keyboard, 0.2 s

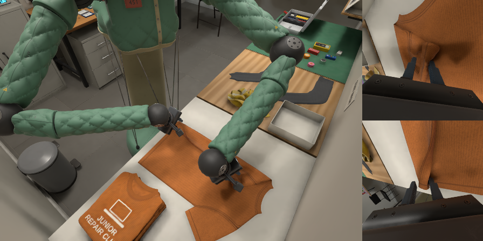R -15 751 605, 35 82 46, -50 57 -65, 33. L 201 751 351, 50 84 20, -78 54 -31, 32. Base. Camera 1586, 0 77 64, 100 0 0

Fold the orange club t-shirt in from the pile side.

R> a7 r1 s9 k2 j1 L> a11 r2 s5 k1 j2
